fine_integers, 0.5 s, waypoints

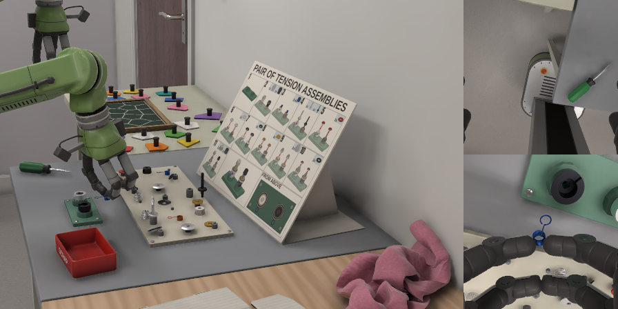R 447 -191 47, 23 10 -97, -40 92 0, 5, tips 18 -11 131, 18 10 131, -18 7 130, -18 -7 130. L 368 198 201, -1 0 -100, 20 -98 0, 126, tips 18 74 147, 18 -74 147, -18 -74 147, -18 74 147. Base. Camera 261 -1535 587, 28 90 -32, 96 -29 2
44655,-19080,4715,-5875,28342,701,509,1842,-1105,13099,1842,1004,13122,-1842,673,13000,-1842,-673,12999,36848,19779,20133,-31236,-3207,82,12610,1842,7400,14657,1842,-7408,14653,-1842,-7409,14653,-1842,7408,14653,0,0,0

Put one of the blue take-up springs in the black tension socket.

40484,-18416,4587,-6139,28385,731,0,1842,-831,12933,1842,511,12884,-1842,503,12905,-1842,-503,12904,36863,19783,20133,-31236,-3205,72,12610,1842,7402,14657,1842,-7409,14653,-1842,-7409,14653,-1842,7410,14653,-10,-7,-1
